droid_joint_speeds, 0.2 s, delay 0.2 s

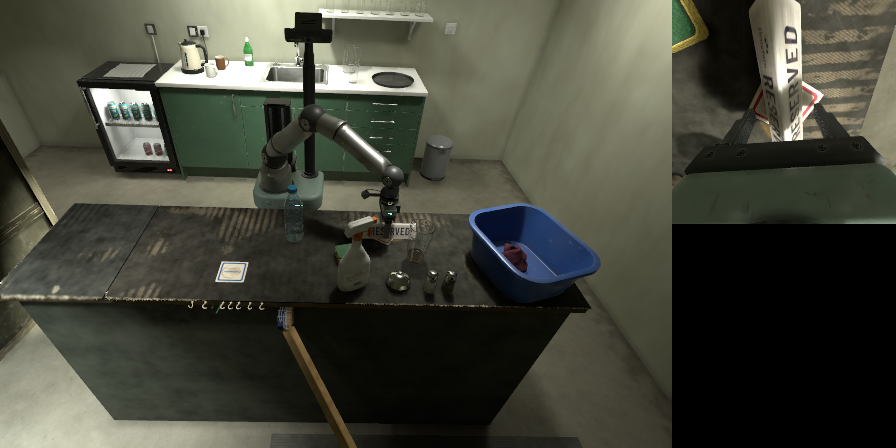R joints -42 40 14 75 -10 66 144, 431 474 38, 0 0 -100, -100 -5 0, 84. Torso joints 538. Base. Camera 1513 275 934, -77 1 -64, -2 100 4

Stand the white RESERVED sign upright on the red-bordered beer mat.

[0.03, -0.37, 0.01, 0.04, 0.09, 0.31, -0.04, 0.00, 0.000, 0.000, 0.000, 0.00]
